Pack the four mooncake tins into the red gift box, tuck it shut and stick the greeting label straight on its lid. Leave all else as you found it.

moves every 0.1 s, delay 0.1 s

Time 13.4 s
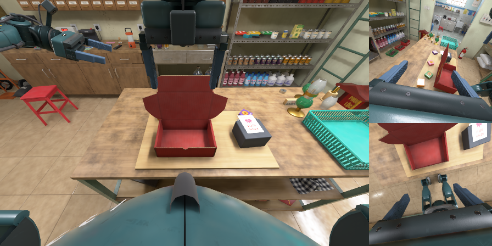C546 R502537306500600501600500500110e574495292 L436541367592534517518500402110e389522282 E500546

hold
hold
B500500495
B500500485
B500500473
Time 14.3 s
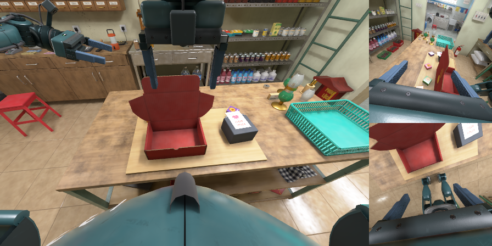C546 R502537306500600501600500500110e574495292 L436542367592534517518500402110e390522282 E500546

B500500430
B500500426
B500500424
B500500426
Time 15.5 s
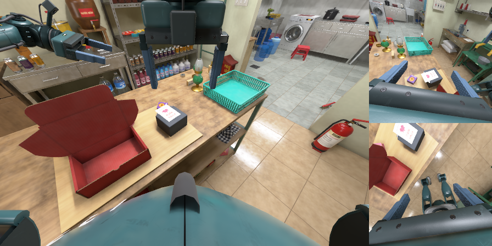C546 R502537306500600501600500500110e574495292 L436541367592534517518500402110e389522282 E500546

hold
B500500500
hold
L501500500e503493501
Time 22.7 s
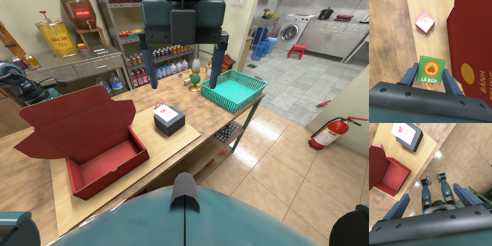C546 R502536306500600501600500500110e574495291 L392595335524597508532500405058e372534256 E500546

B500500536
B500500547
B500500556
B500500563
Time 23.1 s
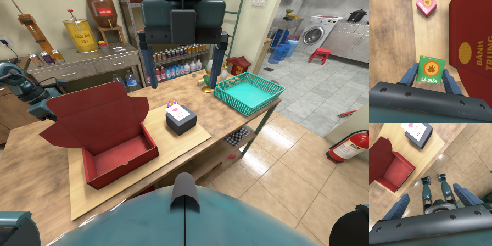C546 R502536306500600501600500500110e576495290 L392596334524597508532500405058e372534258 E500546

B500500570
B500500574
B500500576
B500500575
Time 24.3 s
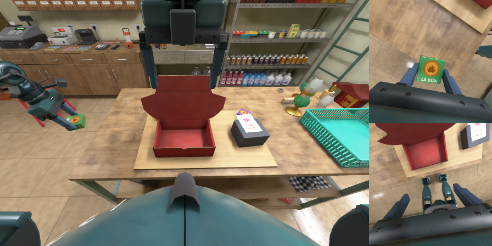C546 R502536306500600501600500500110e575495291 L392596335524597508532500405058e372534257 E500546

hold
hold
R510502508499507500472 L513500499500496500500 B500500500
R521505518498515499500 L528502498499490499500
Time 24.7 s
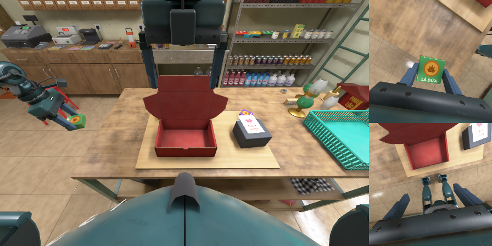C546 R502536307500600501600500499110e574495292 L393596334524597508533500406058e372534256 E500546

R533508528496522500500 L543502497499485499500
R540510535495528500500 L554503496499482498500
R541512539496531499500 L559503496499481498500
R538512542496532499500e515509500 L559504495498480498500e507491517
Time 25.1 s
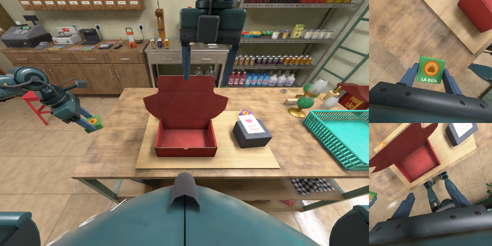C546 R517540320500600495593498463082e583499292 L413597333522597512554498416058e372534256 E500546

R534513546497533499500e507508502 L560504495498479497500e510489522
R530514549497534499500e498509506 L560503495499479497500e514490526
R526515551497534498500 L560503494499480498500e518490531
R523515551497534498500 L560503495499480497500e523490535
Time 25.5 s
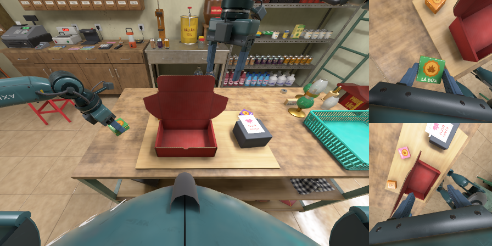C546 R531546340497599489562494422082e586503293 L439599330519597517577496437058e376529266 E500546

R521517549498534499500 L560504495499479497500e529489538
R519521547498534500500 L559504494498479497500e536490540
R514528542497534502500 L560504493498479497500e541491540
R508536535497533504500 L559504493499479497500e546494538
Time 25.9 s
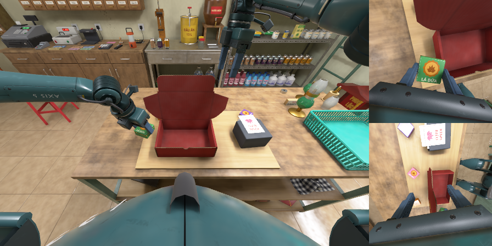C546 R541554361491599487515489402082e577510300 L465601328516596521593493463058e389525283 E500546

R502546526498532506500 L557504494499480497500e548497534
R496553519499532508500 L552503494499482497500e549500529
R493557512501530510500 L540501496500486498500
R490558508503528510500 L526501497500491499500
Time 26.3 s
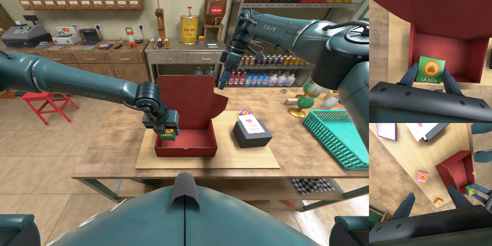C546 R541575372475596492468484407082e575523304 L488603325511596525599491491058e410523298 E500546

R490555507503527510500 L512500499500495499500
R490551506504524509500 L503500499
R492540505504518507500
R495526503503512505500
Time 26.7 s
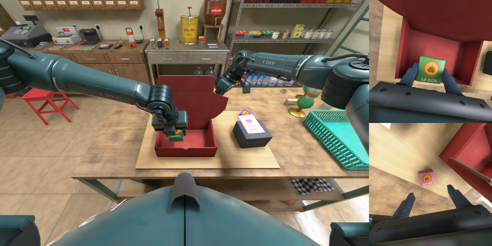C546 R538599375462592508438481424082e587533303 L493603325511596526599490497058e417523301 E500546

R497513501502506503500
R498504500501502501500
hold
hold
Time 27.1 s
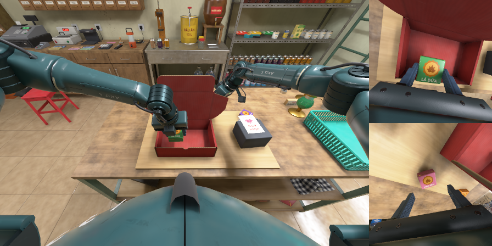C546 R537604376460591514432481429082e590537302 L493603325511596526599490497058e417524301 E500546

hold
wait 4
R496512503 L499514500
R493525505500499500500 L499529500
R491533505 L499539501
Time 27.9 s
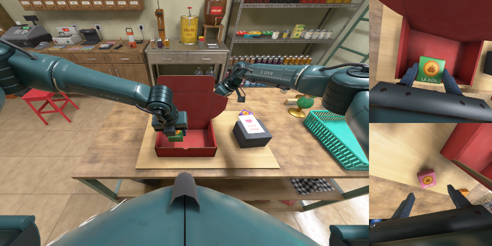C546 R536605377460591514432481429082e588538303 L492605325511596526599490497058e417525302 E500546

R492533504500499500500 L499541501e509521506
R494527502 L499534499
R496520501 L499523500
R498510500 L499511499
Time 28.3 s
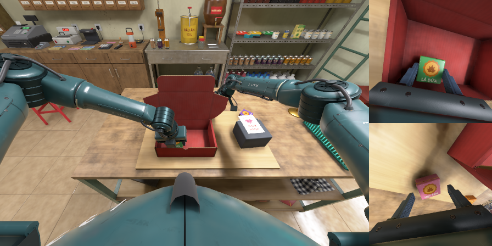C546 R533619378460591512434480428082e582547304 L492622325511596526599490497058e420534304 E500546

R499503500
L500501500
hold
R500500500500500500460 L500501500500500500514
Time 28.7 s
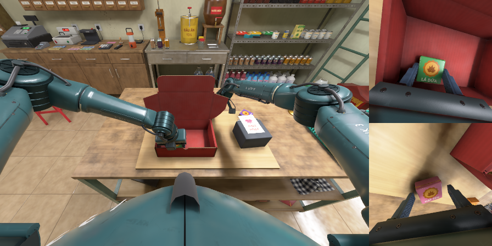C546 R532622378460591513433481428082e581549305 L492624325511596526599490497058e420536304 E500546

R500500500500500500460
R500500500500500500460
R500500500500500500460
R500500500500500500460
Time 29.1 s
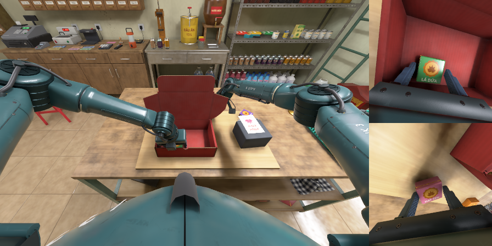C546 R532622378460591513434481428060e581549305 L492625325511596526599490497072e420536304 E500546

R500500500500500500490
R500500500500500500490
R500500500500500500490
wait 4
R503487500 L500486500
R508475499 L499469501
R522467497498500499500 L494454503502503501500
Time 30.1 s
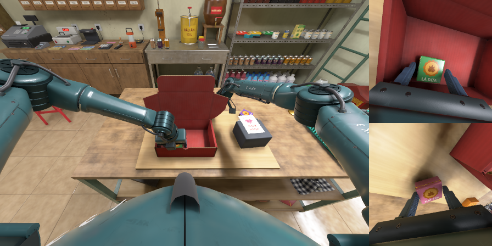C546 R533620378460591513434480428059e582548304 L492622325511596526599490497072e420535304 E500546

R536467495495500498500 L486447508503507502500e480466486
R546470492494502498500 L475449515506512502500e470469479
R549477486494503497500e527481487 L465455521509516502500e460478473
R540482475496507497500 L460462524510518502500e457488470
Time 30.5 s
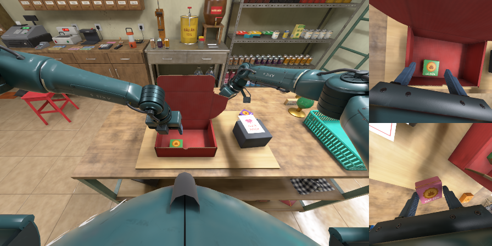C546 R547606376462592508432478430059e591539301 L486601329512595530599492486072e410522298 E500546

R527485464499510497500 L460467525510518501500e459495468
R516488455501512497500 L458476526509518499500e462504468
R506490449502514498500 L455485530508519497500
R491493449502516499500 L452497534506520496500
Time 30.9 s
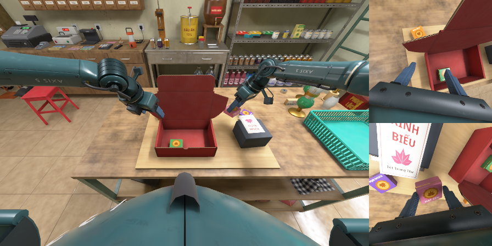C546 R560599361468594512422481441059e609529289 L468587340522590538591495459072e392519284 E500546

R476496452502517500500e518489477 L452509535504519495500
R463498461502517500500e505493492 L456518537502520495500
R453501470502515501500e488488509 L463525539502522496500
R447503477501514502500e476487521 L486530540502523499500
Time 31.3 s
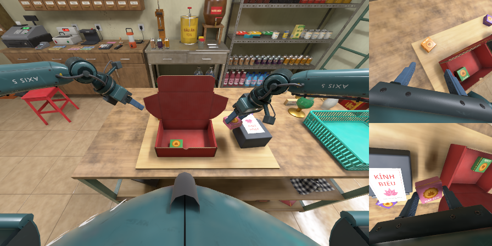C546 R552598341473593524409484461059e618523279 L449589355540585533574490434072e383530277 E500546

R446503480501514502500e470489526 L514531539503523502500
R449503480502514502500e465491527 L537528533504522505500
R451503481502513502500e462494527 L547525527505518506500
R460502484501511502500e466497522 L542519520505514506500
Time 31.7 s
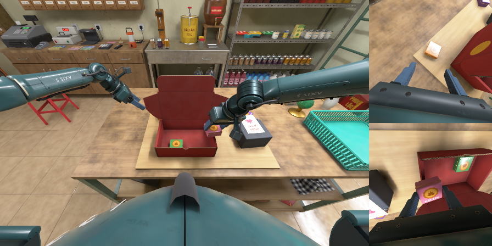C546 R528599332477592532403483480059e605518289 L452602371550585520547493412072e397540292 E500546

R472501489501508502500e473500515 L532512513503510505500
R484501494501505501500e485500508 L519506507502506503500
L508502503
hold
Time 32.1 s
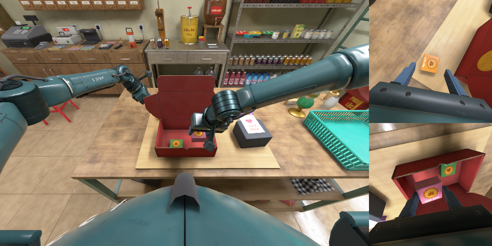C546 R515600327479591537402481492059e593517296 L466608378547587516533499406072e412544301 E500546

hold
hold
R500500500
R501500500
hold
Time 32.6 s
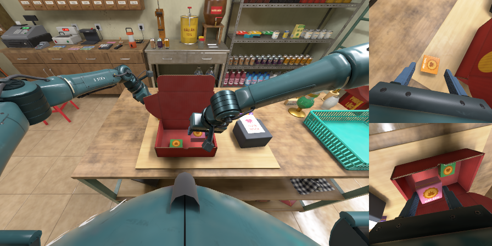C546 R515599327479591537402481493059e593517296 L466608378547587516533500406072e412544301 E500546

hold
R500502500 L501502500500500500510
R500514500 L503513501
R500527500 L506525502500501500500
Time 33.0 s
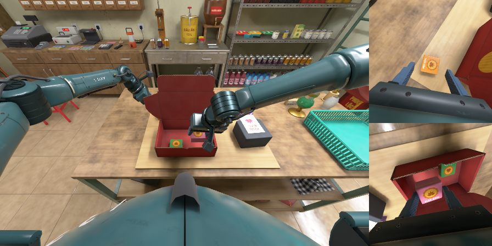C546 R515601327479591537402481492059e593517297 L466608378547587516533500406082e412544301 E500546

R499537500e493523510 L508532502500502500500
R499541500e492525510 L509532502
R500533500 L507527502
R500522499 L505520502
